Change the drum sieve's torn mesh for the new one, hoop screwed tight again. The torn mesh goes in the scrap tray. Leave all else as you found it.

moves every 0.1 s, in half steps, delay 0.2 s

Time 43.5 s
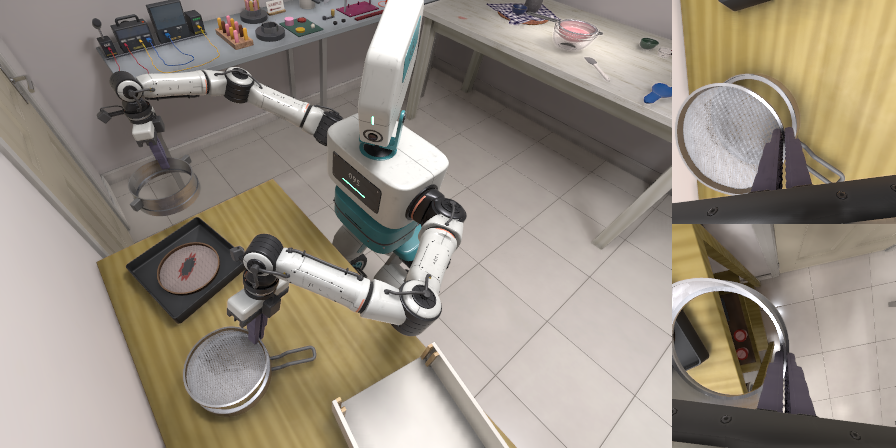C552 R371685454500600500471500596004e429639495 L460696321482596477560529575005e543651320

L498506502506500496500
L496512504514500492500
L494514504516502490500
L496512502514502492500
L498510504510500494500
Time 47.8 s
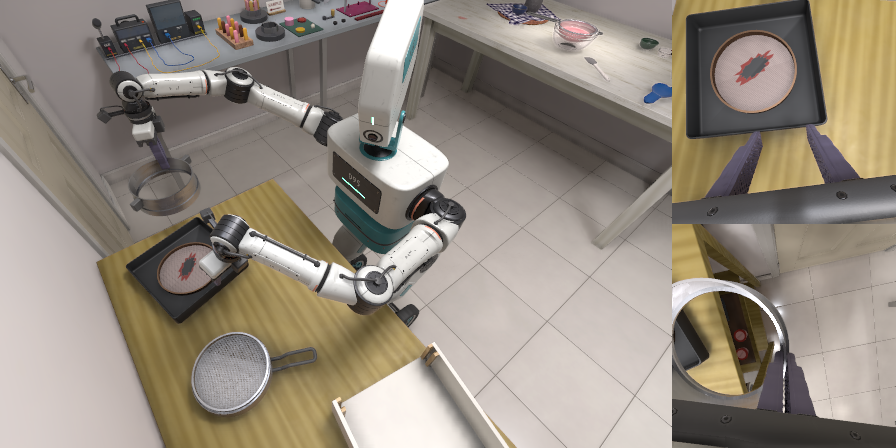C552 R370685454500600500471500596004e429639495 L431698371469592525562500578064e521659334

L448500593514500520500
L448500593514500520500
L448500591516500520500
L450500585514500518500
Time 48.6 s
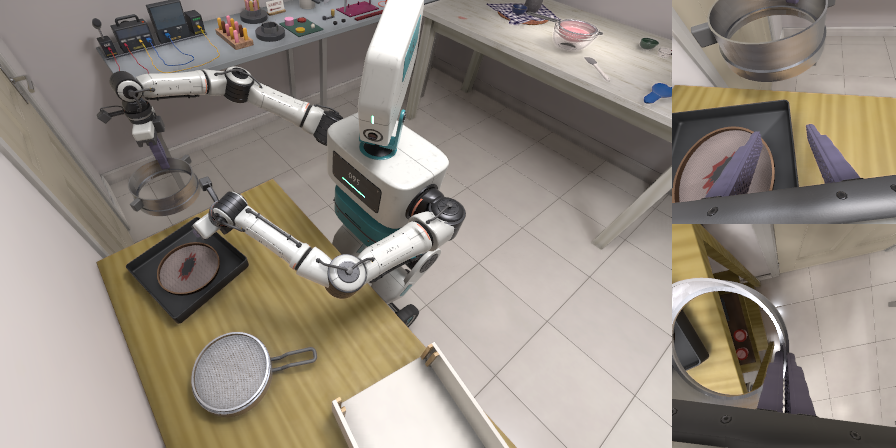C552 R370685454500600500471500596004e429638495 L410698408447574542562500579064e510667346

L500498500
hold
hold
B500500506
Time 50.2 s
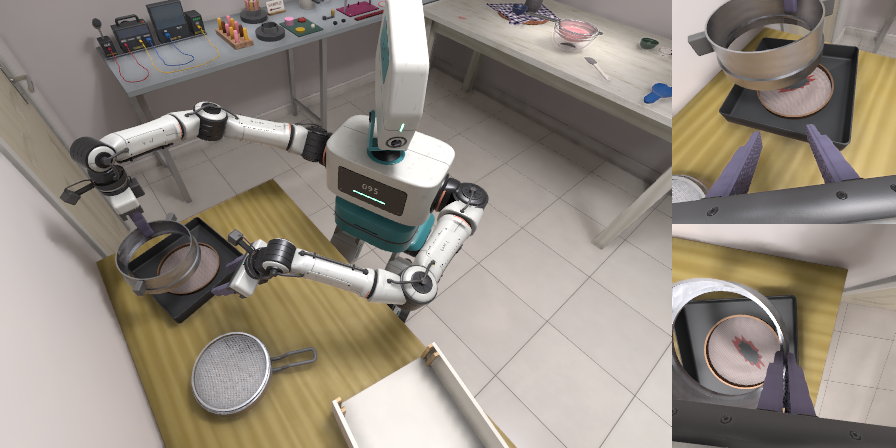C552 R385685372500600500431500572004e419638440 L440698350434573514520500598064e555668339

B500500574
B500500570
B500500565
B500500558
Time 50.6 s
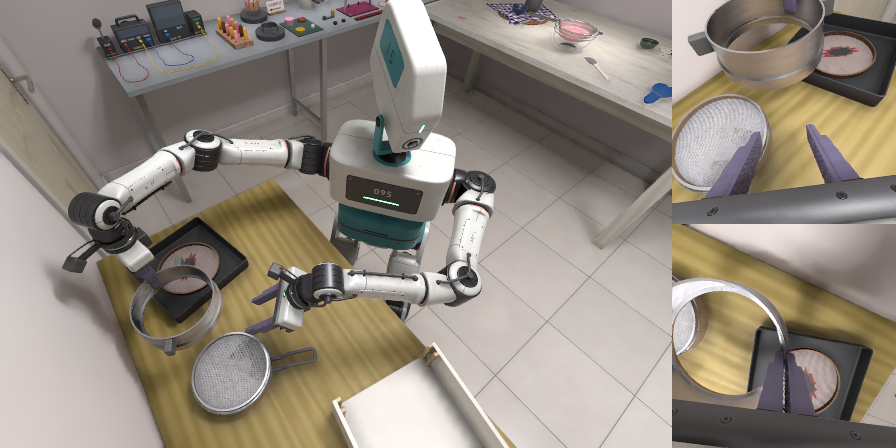C552 R405685338500600500417500555004e423638410 L464698328432573498497500600064e579668344

B500500551
B500500543
R498498502 B500500533
L498500500 B500500523
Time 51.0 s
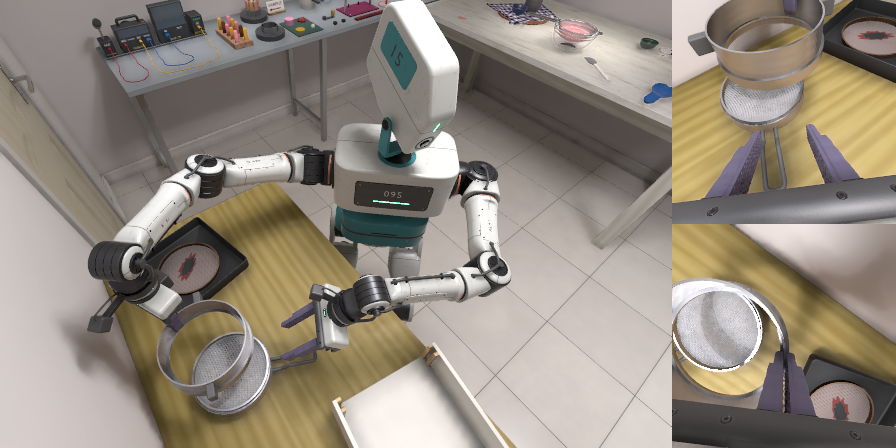C552 R423685318500600500409500542004e430638391 L482698317433573488482500598064e594668350

R498500502 B500500512
R498500502 L496500502
hold
hold
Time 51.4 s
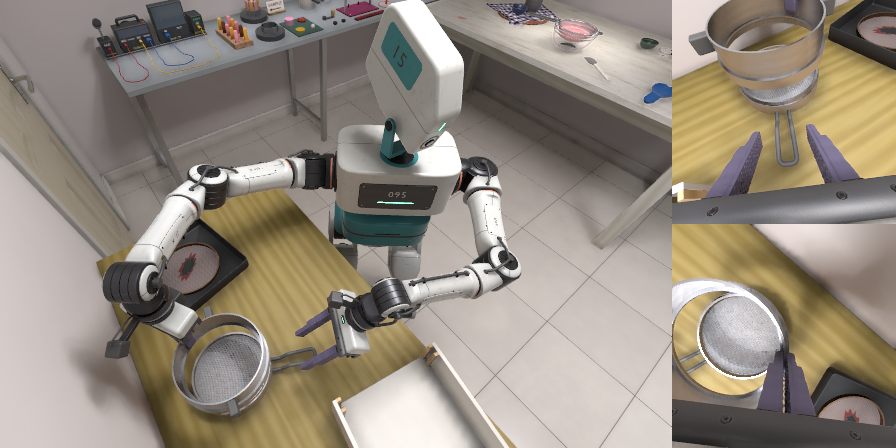C552 R426685314500600500408500539004e432638386 L486698315434573486479500598064e598668352

hold
R500512500 L504516498
R500526502 L506534496500502500500
R500538504 L504548496
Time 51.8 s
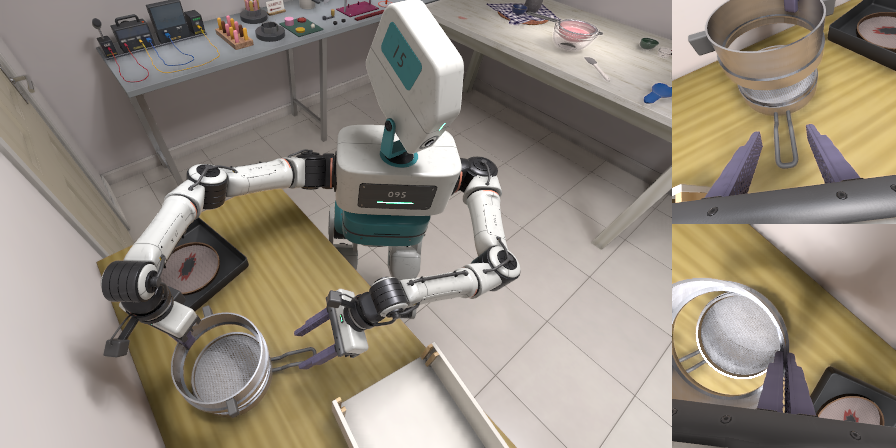C552 R426687314500600500408500539004e432639386 L486701315434574486479500598064e598668352

R500542504 L502552498
R500538502 L500544500
R500528502 L502530500
R500514502 L502514500
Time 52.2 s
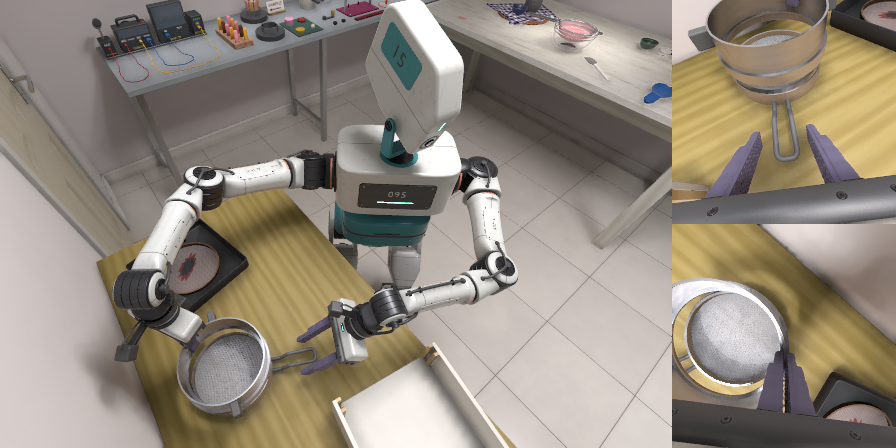C552 R426695315500600500408500539004e428643388 L486710314433574487480500598064e599675352

hold
L500500500
L500500500500500500460
L500500500500500500460
L500500500500500500460
hold
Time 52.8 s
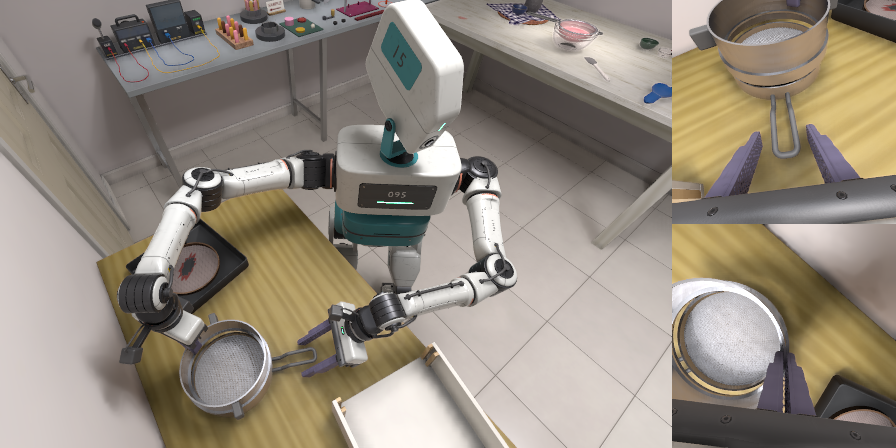C552 R426697315500600500408500539004e427644389 L487712314433573487480500598064e600676352

L500500500500500500460
L500500500500500500460
hold
hold
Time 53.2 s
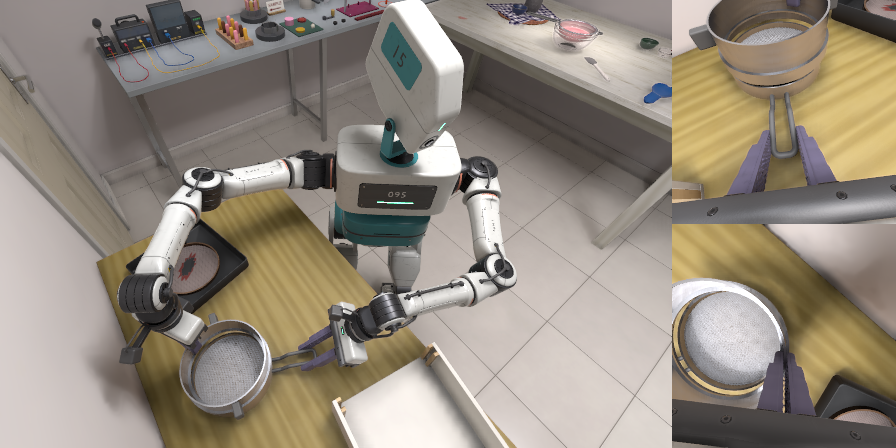C552 R426697315500600500408500539004e427644389 L487712314433573487480500598035e600676352

hold
R500504500
R500510500
R500516500
R500518500
R500516500
R500512502
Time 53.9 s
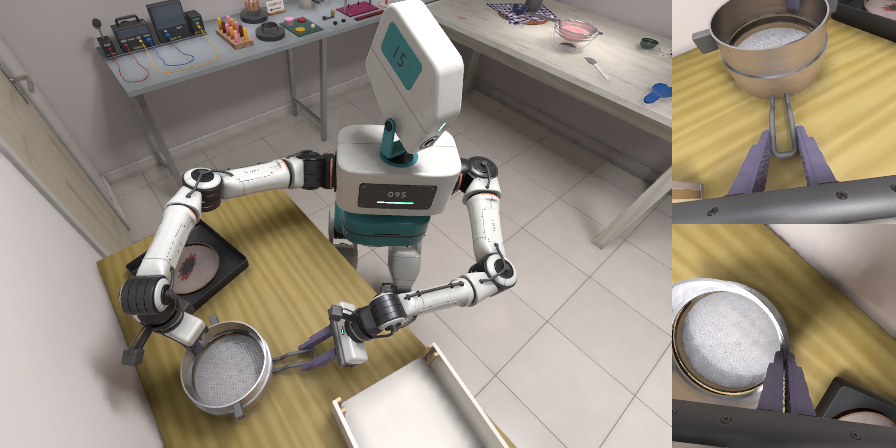C552 R426700315500600500408500539004e427645389 L487712314433573487480500598035e600676352

R500506500
hold
hold
R506506510500516500500
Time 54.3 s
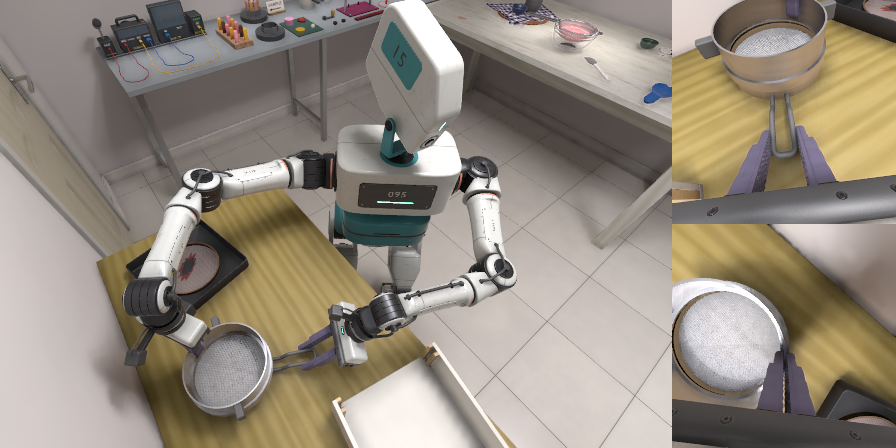C552 R426701315500600500408500539004e426645389 L487712314433573487480500598035e600676352

R512506522502532500500
R521506530500546498500
R527506535500558498500
R533506533500562498500e485496528
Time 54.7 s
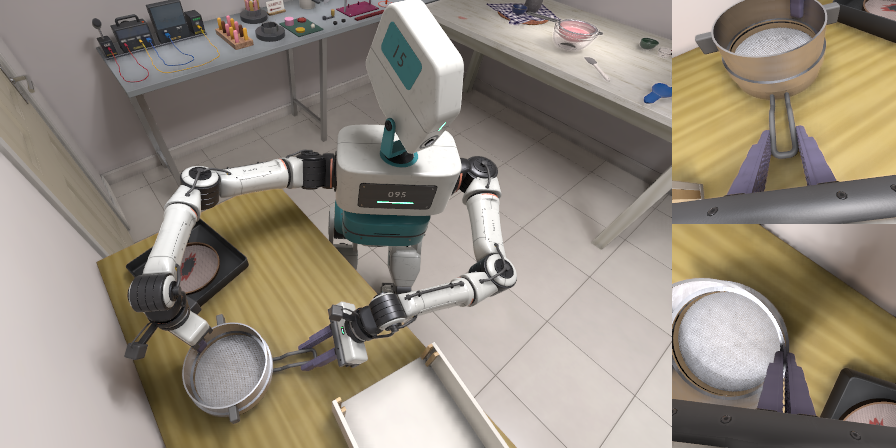C552 R429701320500600500422500563004e424646393 L487712314433573487480500598035e600676352

R537506531500562498500
R541506525500562498500
R544504521500562498500
R546504515500564498500
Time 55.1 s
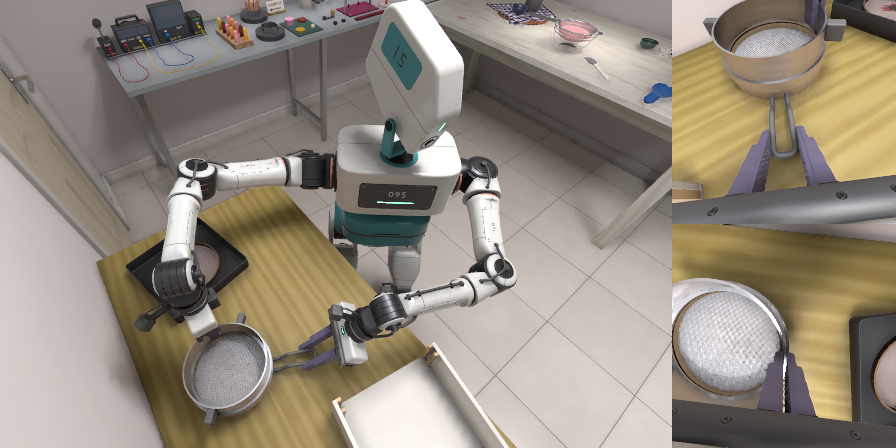C552 R438701326500600500459500591004e421645398 L487712314433573487480500598035e600676352

R548504511500564498500
R548504505500562498500e508486494
R548504499500562498500
R548504493500562498500
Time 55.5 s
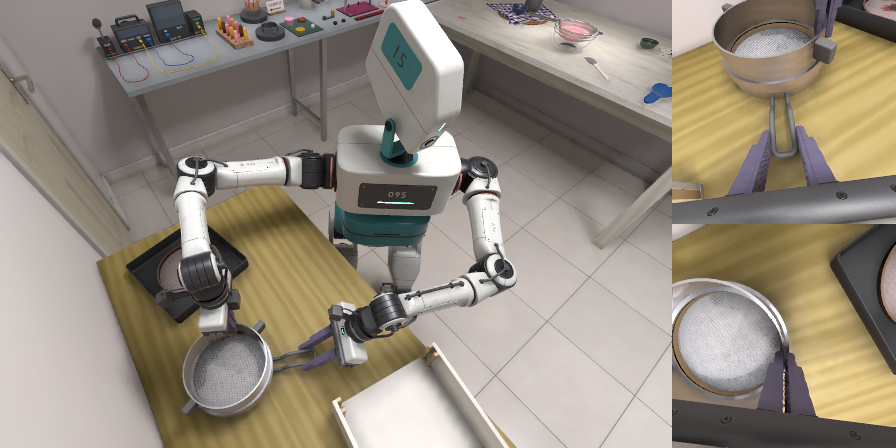C552 R448701328500600500506500600004e422643398 L487712314433573487480500598035e600676352

R546502487500562498500
R544502481500562498500
R542502477500562498500
R537502473500562498500e527482471
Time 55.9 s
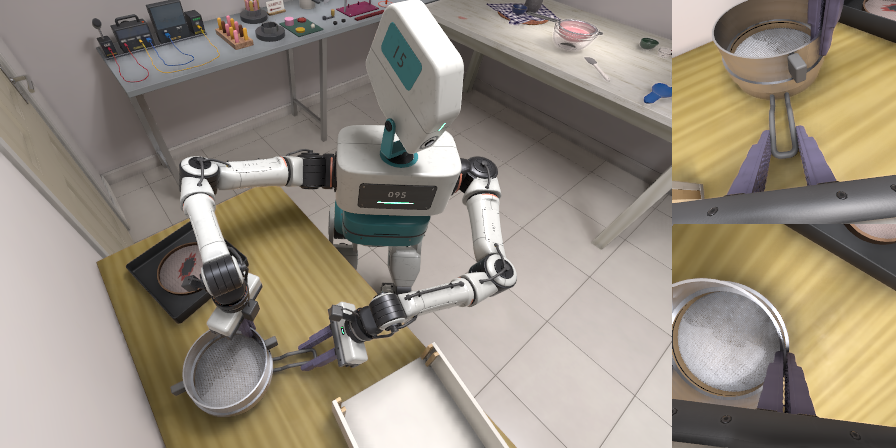C552 R457701325500600500547500588004e426640393 L487712314433573487481500598035e600676352

R535502467500562498500e531480469
R531502463500562498500
R525502461498562498500
R521502458498562500500
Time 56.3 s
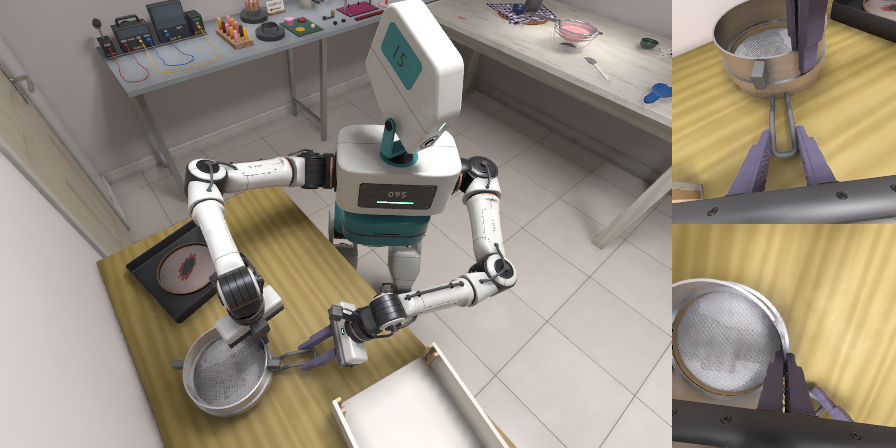C552 R464701318500600500582500557004e433636386 L487712314433573487481500598035e600676352

R515502456500562500500
R509502454498562500500
R505502454498562500500
R499502454498560500500
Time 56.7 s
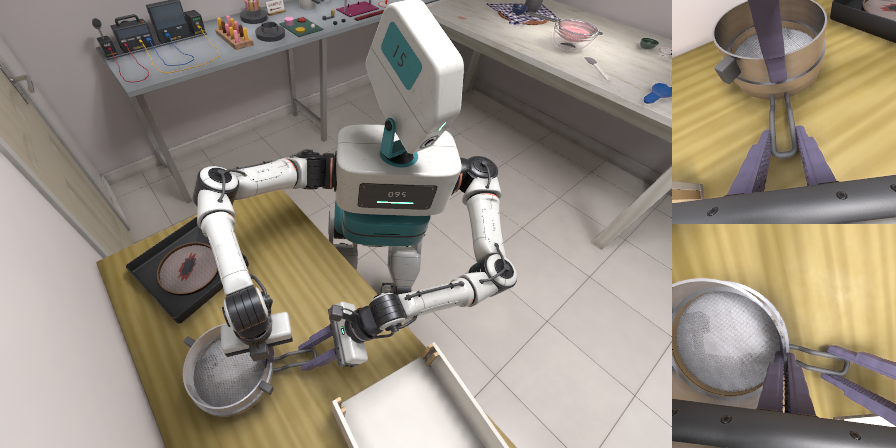C552 R468702309500600500599500513004e441635379 L487712314433573487481500598035e600676352

R495502456498558500500
R493502464498548500500
R493502474498534500500
R494502484498522500500
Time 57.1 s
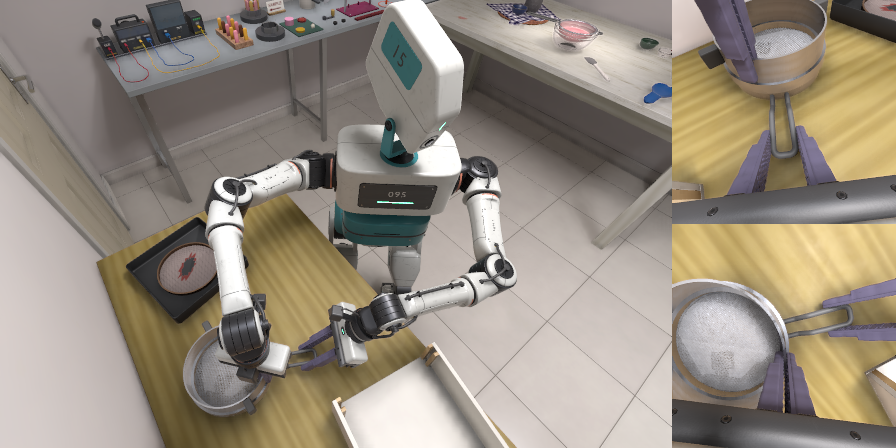C552 R467702300500600500596500471004e449637372 L487712314433573487481500598035e600676352

R496502488498514500500
R496502490498512500500
R496500492498510500500
R496500492498510500500
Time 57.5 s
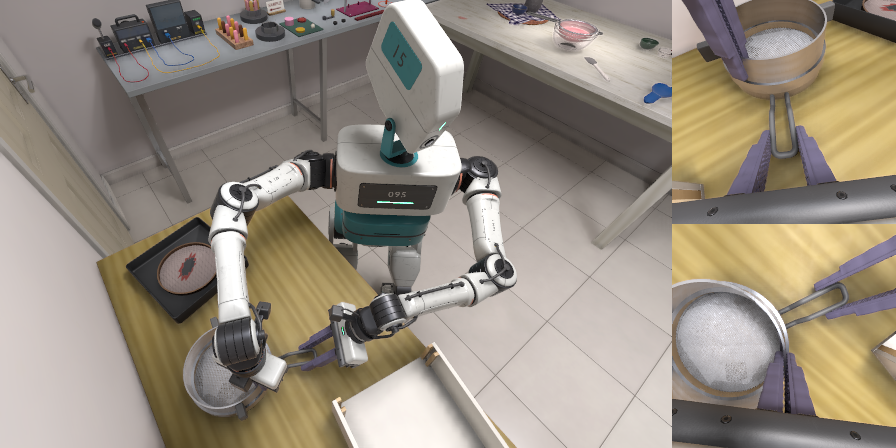C552 R466702297500600500591500459004e451638370 L487712314433573487481500598035e600676352

R496500492498510500500
R496500492498512500500
R496500490498514500500
hold
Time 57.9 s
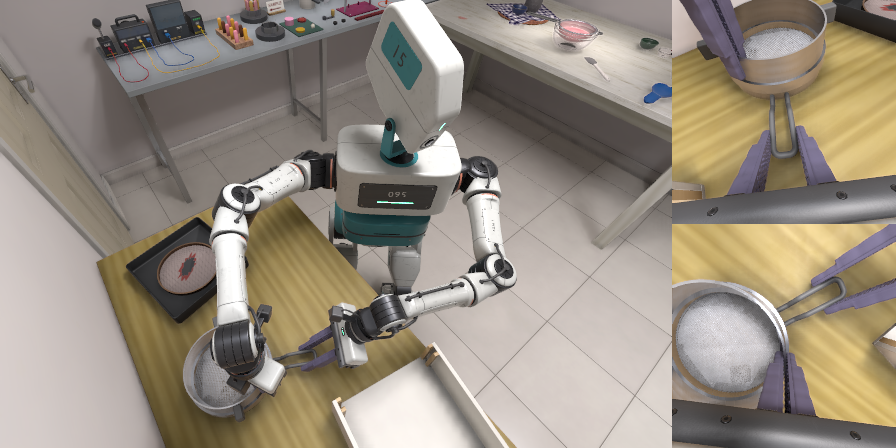C552 R466702296500600500589500455004e452638370 L487712314433573488481500598035e599676352

hold
hold
R498500498498502500500
R500502502500496500528e500492504
R500502502500496500500
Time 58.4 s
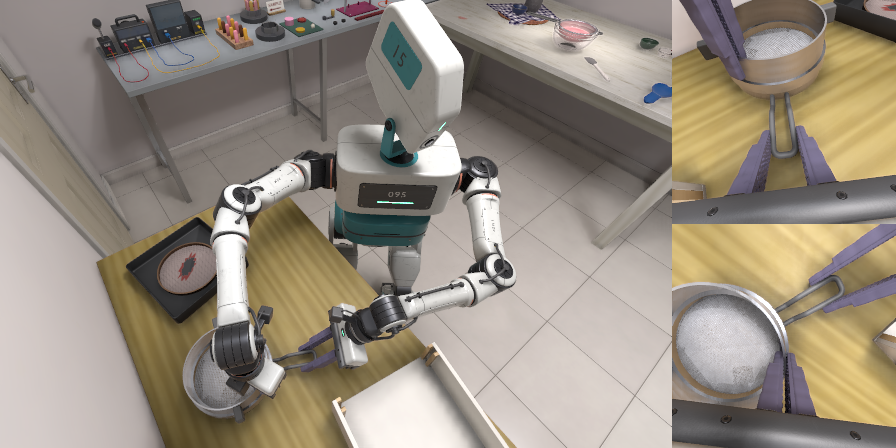C552 R466702296500600500589500455004e452638370 L487712314433573487481500598035e599676352

hold
hold
hold
hold
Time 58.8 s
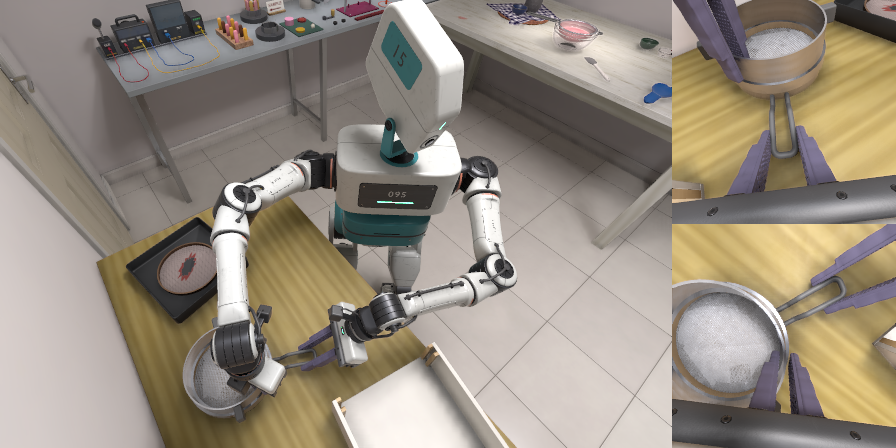C552 R466702296500600500590500457032e452637370 L487712314433573487480500598035e600676352

R500496500 L500500500500500500529
R500476500
R500452502 L500496500
R496426506 L500480500
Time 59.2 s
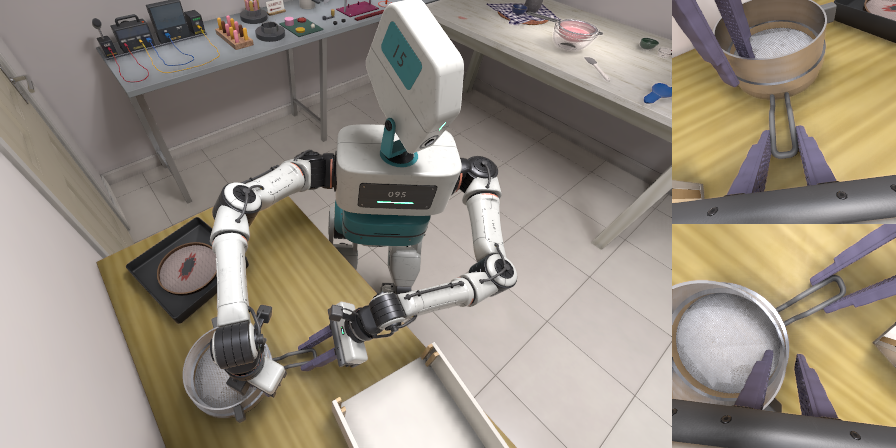C552 R466700296500600500590500457032e453637370 L487712314433573487480500598037e600676352

R488410512 L502460502
R476410524 L506438506
R467420537 L514424512e512454496
R467438537 L524424524
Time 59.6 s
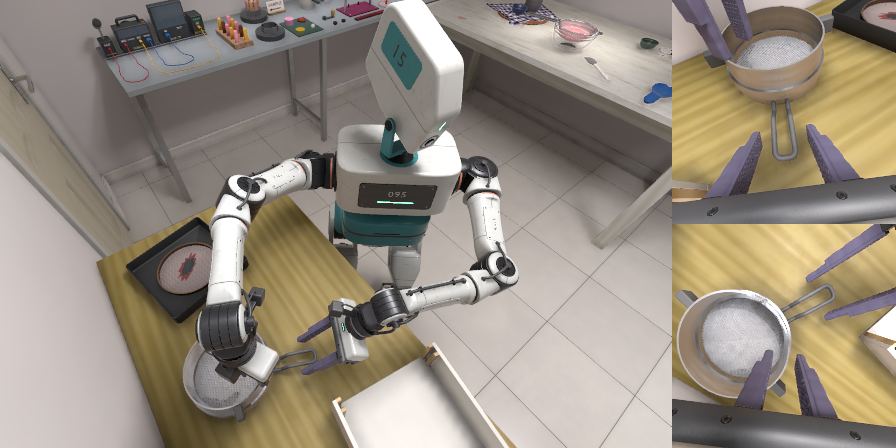C552 R463682299500600500590500457032e455631372 L487703315433573487480500598064e600672352

R475458529 L535432533
R486480516 L535450533
L527468525
R498502500 L514484514
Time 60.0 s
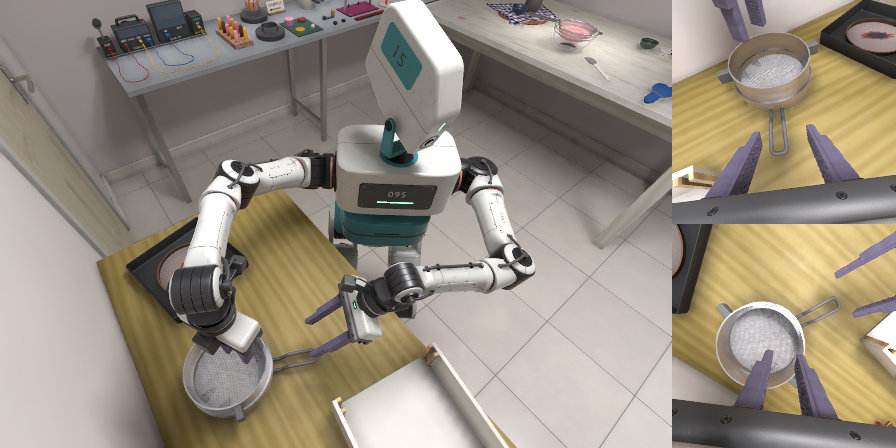C552 R458672305500600500590500457032e452627377 L495688322433573486480500598064e607664352

hold
L500502500500502500500
hold
hold
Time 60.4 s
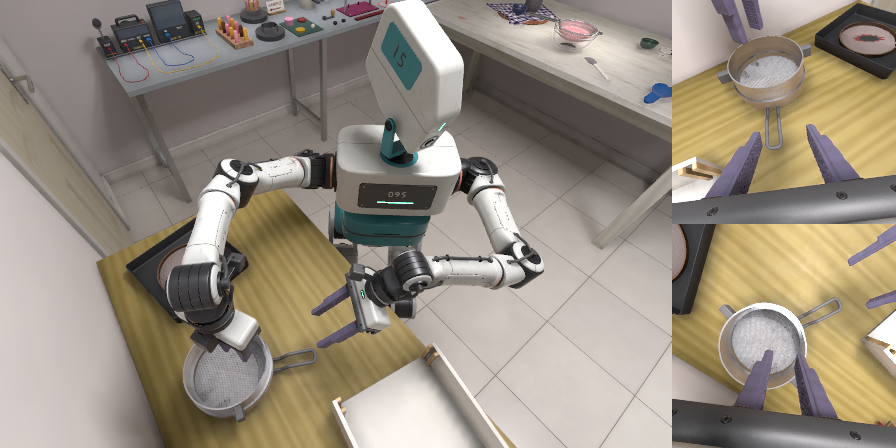C552 R457672305500600500590500457032e452627377 L496687323433573487480500598064e609663352

hold
hold
hold
hold
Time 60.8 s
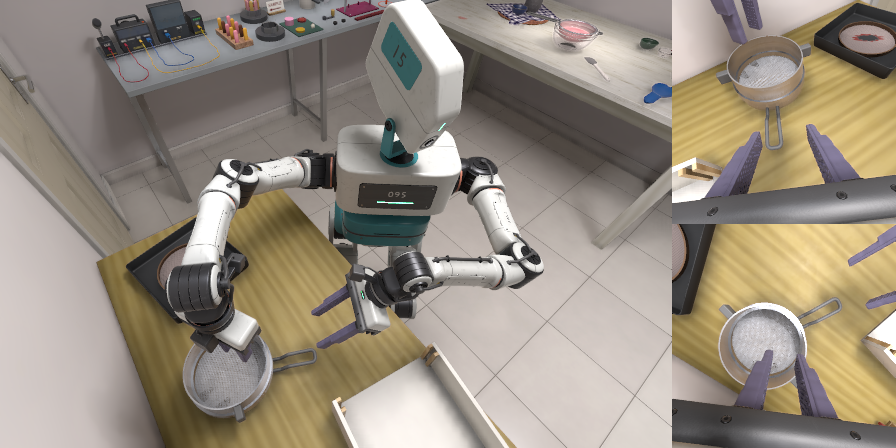C552 R457672305500600500590500457032e452627377 L496687323433573487480500598064e609663352

hold
hold
hold
hold
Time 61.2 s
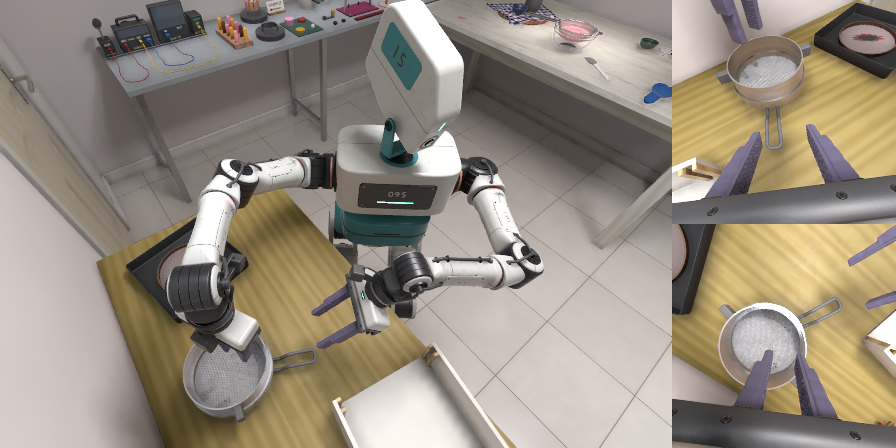C552 R457672305500600500590500457032e452627377 L496687323433573487480500598064e609663352

done
